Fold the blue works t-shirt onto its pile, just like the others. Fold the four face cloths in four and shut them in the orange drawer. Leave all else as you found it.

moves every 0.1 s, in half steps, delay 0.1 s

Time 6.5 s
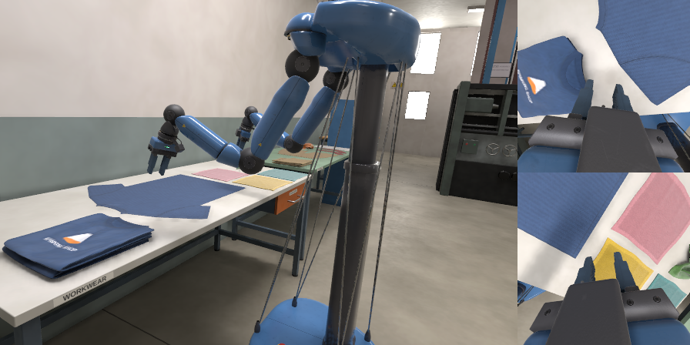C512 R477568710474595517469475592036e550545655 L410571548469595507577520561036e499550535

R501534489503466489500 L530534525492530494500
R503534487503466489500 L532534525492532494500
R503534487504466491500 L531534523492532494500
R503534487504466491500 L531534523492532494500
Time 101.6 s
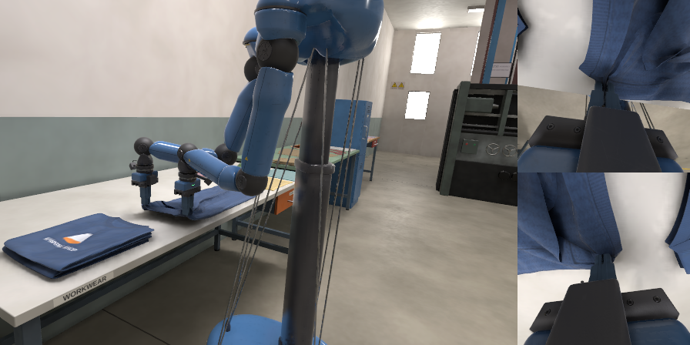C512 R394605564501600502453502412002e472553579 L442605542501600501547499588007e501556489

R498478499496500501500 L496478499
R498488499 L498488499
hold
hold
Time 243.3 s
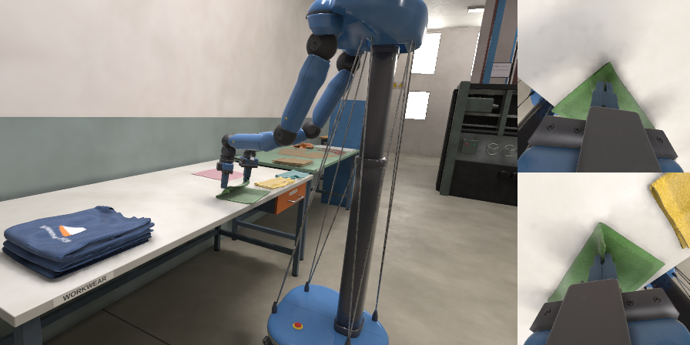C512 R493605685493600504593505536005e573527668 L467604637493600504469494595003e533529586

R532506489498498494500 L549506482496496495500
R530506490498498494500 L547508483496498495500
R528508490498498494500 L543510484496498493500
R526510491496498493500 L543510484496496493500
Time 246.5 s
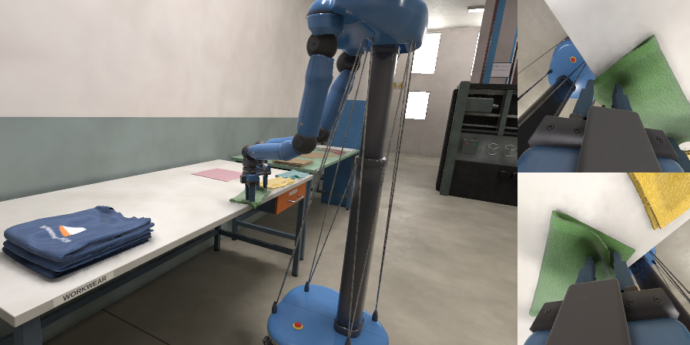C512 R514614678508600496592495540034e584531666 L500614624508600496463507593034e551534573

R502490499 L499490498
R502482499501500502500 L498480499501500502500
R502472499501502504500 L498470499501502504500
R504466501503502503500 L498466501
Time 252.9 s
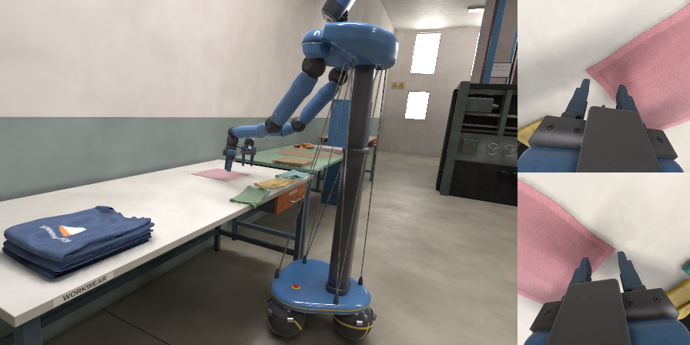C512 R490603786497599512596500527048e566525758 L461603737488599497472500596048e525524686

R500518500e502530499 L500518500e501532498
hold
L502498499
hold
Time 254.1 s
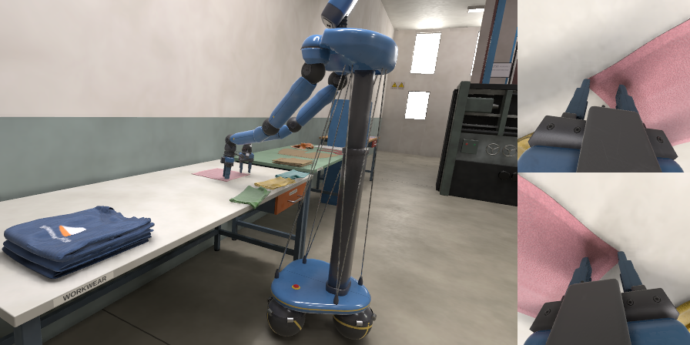C512 R486614785498599510596499528048e560526759 L459614735491600497471500596045e521527688

R502514499 L502514499
R502512499 L502512501
R502508499498500501497 L501508502
R502506499498500501496
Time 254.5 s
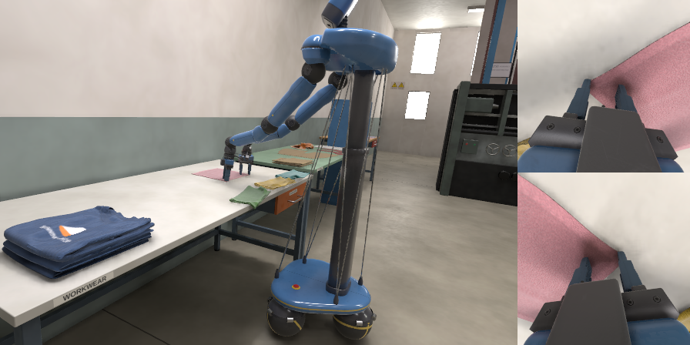C512 R486617785497599510596500528048e558524760 L459617735490599497471500596045e519525689

R502506499500500500508
hold
hold
R502506499499500498494 L502506499500500500492
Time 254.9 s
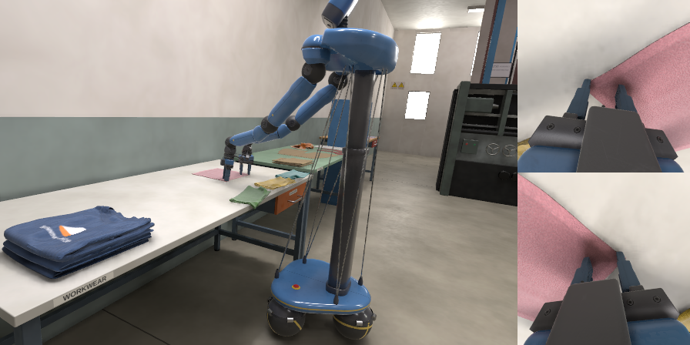C512 R486617785496599510596501528046e558524760 L459617735490599497471500596045e519525689

hold
hold
R502506501500500500491
R502506501
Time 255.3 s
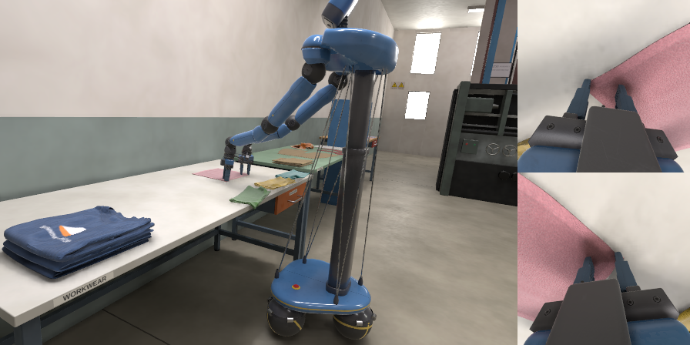C512 R486617785497600509596501528037e558524760 L459617735490599498471499596038e519525689

hold
R502506501501500498493 L501506498499500498492
hold
hold
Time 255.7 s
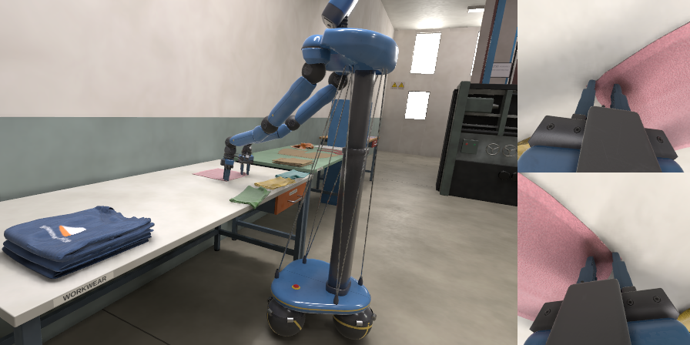C512 R486617785497599510596500528030e557524760 L459617735491600498471499596029e519525689

hold
R504506501500500500491 L499506496498500501492
hold
R505506503
hold
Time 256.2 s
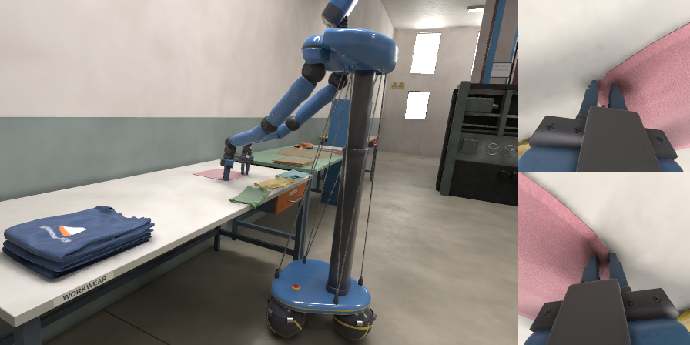C512 R486617785496599509596501529022e558524760 L459617735491600498471499596022e519525689

R505506503501500498493 L501506496498500501492
hold
L501506498
hold
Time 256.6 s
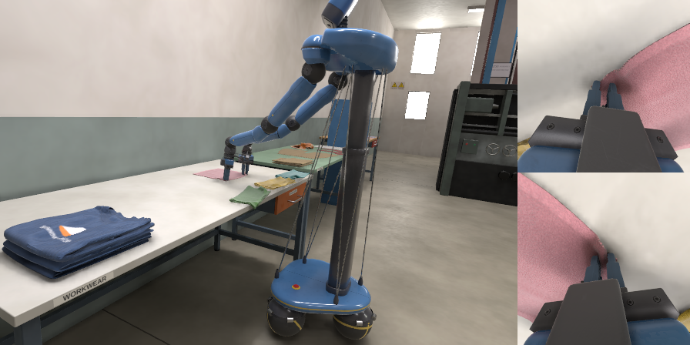C512 R486617785496599509596501529015e558524760 L459617735490599498471499596014e519525689

hold
R502506501499500498493 L501506496499500498494
hold
hold
L501506498498500501500
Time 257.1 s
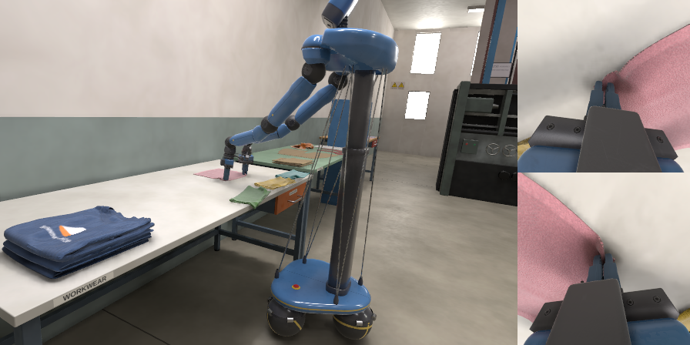C512 R486617785497600509596501529007e557524760 L459617735491600498471499596008e519525689

L501506498498500501495
hold
hold
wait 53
R502496501 L501496498
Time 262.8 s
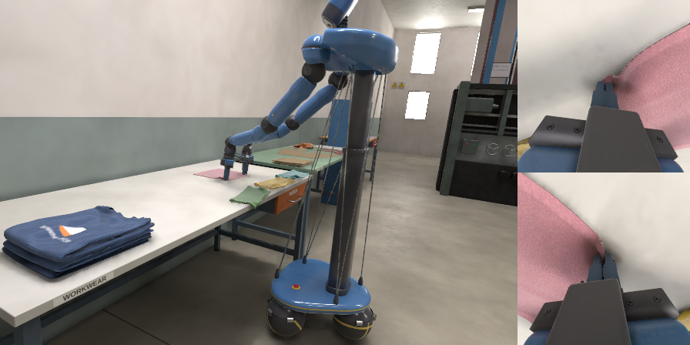C512 R486617785497600509596501529007e557524760 L459617736491600498471499596003e519525689

R502482501500500500500 L502484499500500500500
R498468501501500502500 L501468502502500501500
R498456499501500504500 L501456504502500501500
R497450497499500504500 L501450504502500501500
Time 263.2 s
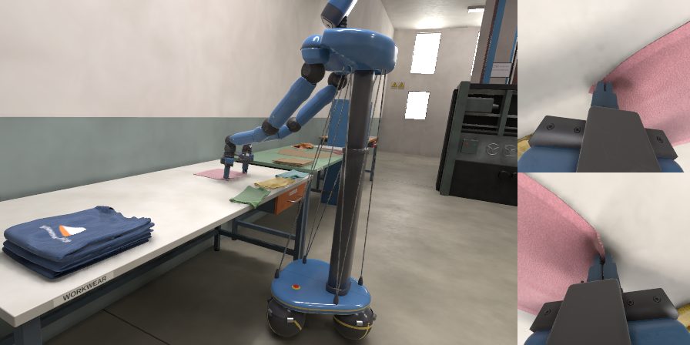C512 R486613785496600509596501529007e561527759 L459613736490600499471498596002e522528687

R497448497499500504500 L499448504505500503500
R494448500502500506500 L497448505505500503500
R492460500 L497462505502500501500
L499482502
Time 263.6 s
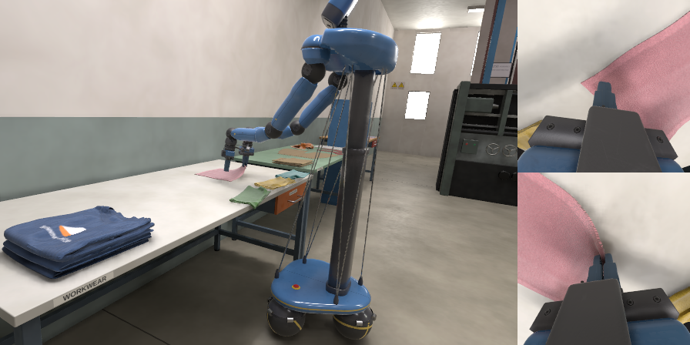C512 R485602784492599509596505529007e566531758 L459602737488599502471495596000e525531684

hold
hold
L500500500
hold
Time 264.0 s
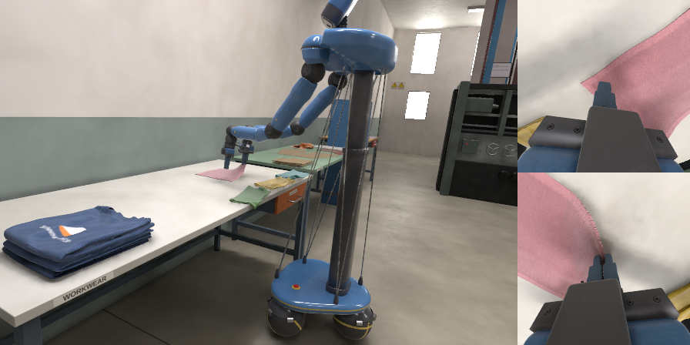C512 R484600784492599509596505529007e566531758 L459600737488599502471495596000e525531684

L502500499500498500517
L504500499502494499500
L506502500502486499533
L508504500501474498500
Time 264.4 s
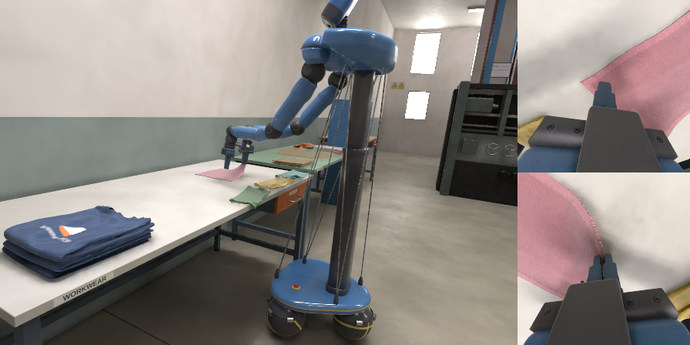C512 R484600784492599509596505529007e566531758 L459600737488599502468494594000e526532684

L509506502501468496540
L509508502501468496538
L509508502501468496500
L508508500501470496500
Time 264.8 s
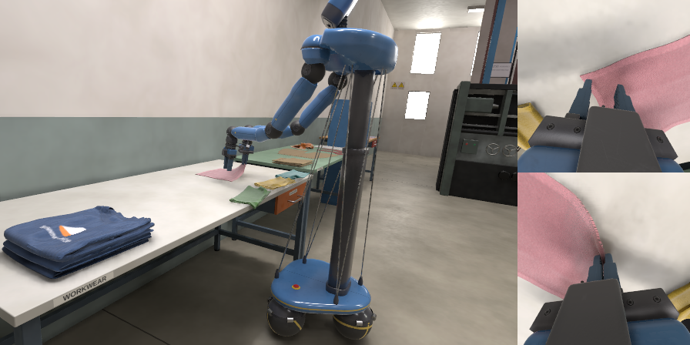C512 R484600784492599509596505529007e566531758 L461601737491600501447495585048e525531684

L508508500501472496500
L506510500501472496500
L504510501501474496500
L504512501501476498500
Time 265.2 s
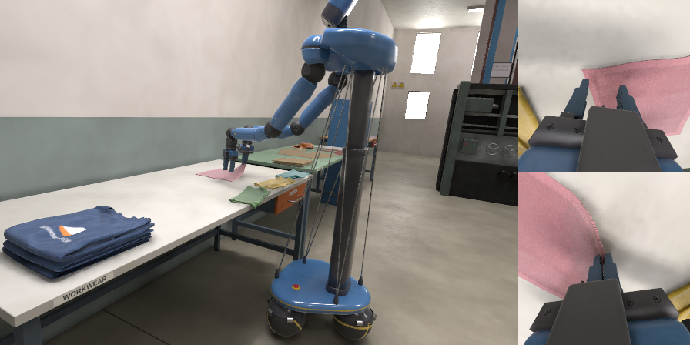C512 R484600784492599509596505529007e566531758 L462603738494600500429496571050e525530685

L506514500501478498500
L506516500501480496500
L504516499501480496500
L502516499501480496500
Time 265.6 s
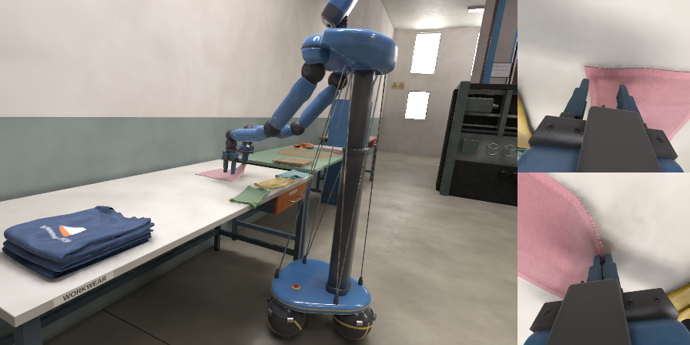C512 R484600784492599509596505529007e566531758 L464607738497600499419498558050e523529686

L502516499501484496500
L502512499501490498500
L502512501
L502524501500498500500
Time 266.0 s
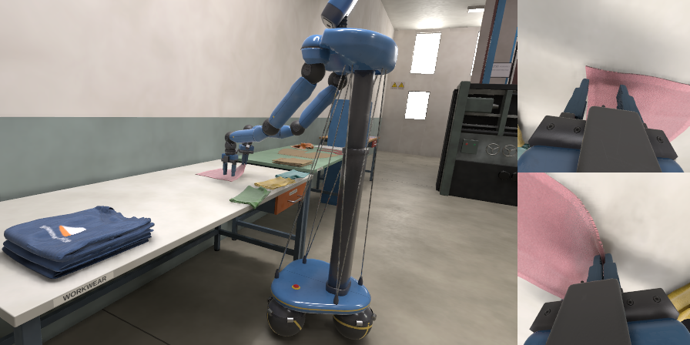C512 R484600784492599509596505529007e566531758 L464610737500600500413500549050e521527687

L500530500
L500524500
L500514500
L500512500
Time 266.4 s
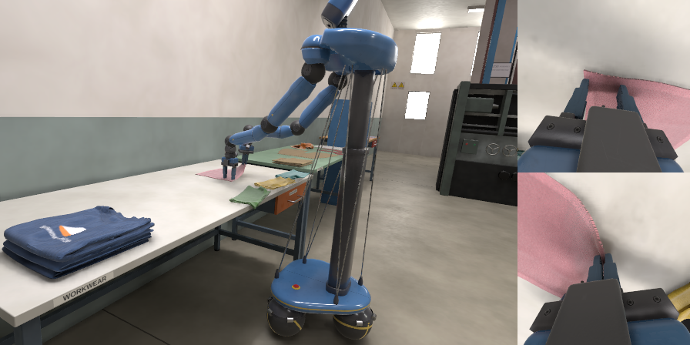C512 R484600784492599509596505529007e566531758 L464616738500600500413500549050e519525689

L500510500
hold
hold
L502504499500500500490
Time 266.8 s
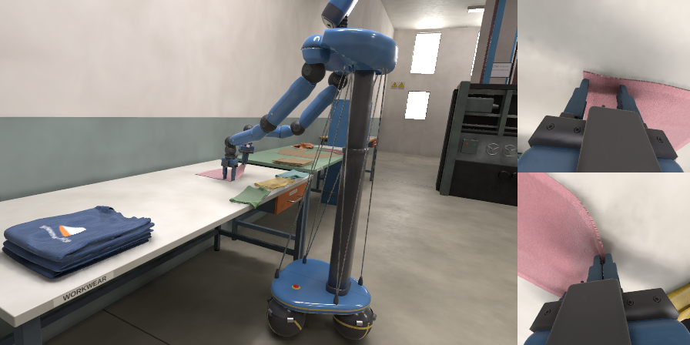C512 R485600784492599509596505529007e566531758 L464617738500600500413500549050e518523691

L502504499500500500490
L502504499500500500490
hold
L501504498499500498492
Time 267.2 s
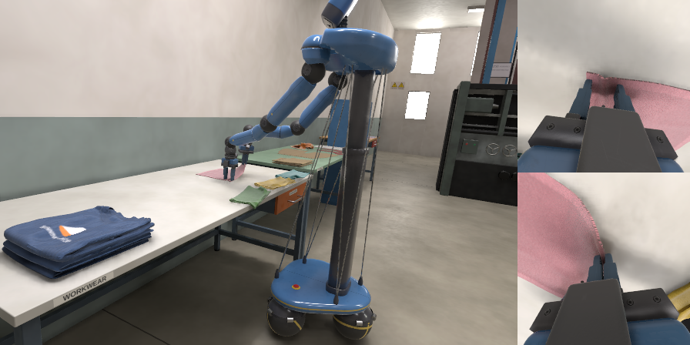C512 R484600784492599509596505529007e566531758 L464617738499600500413500549040e518523690

L499504498
L498504501500500500490
L496504501500500500490
L496504501500500500493
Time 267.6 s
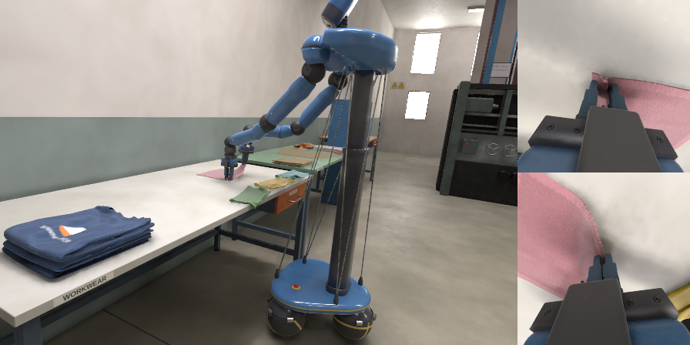C512 R484600784492599509596505529007e566531758 L463617738500600500413500549022e517522691

L496504501
L496504501500500500492
L496504501
L496504501499500498495
